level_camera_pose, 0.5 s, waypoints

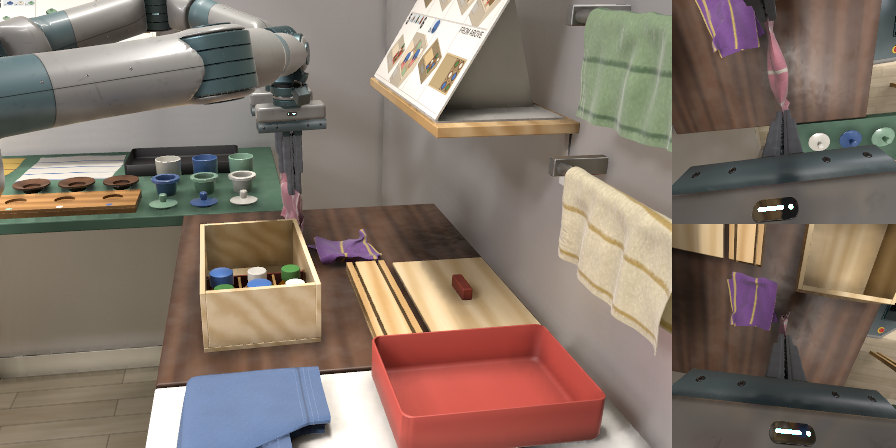R -81 403 1276, 3 100 1, -98 3 -19, 2. L -111 403 1433, 3 100 1, -98 3 -18, 2. Base. Camera 532, 0 35 94, 100 0 0
R480601569503600501402503481002 L472601608503600501402503482002 B500500500

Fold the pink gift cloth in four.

R472605567510599502402510482000 L465605607511599502402511482000
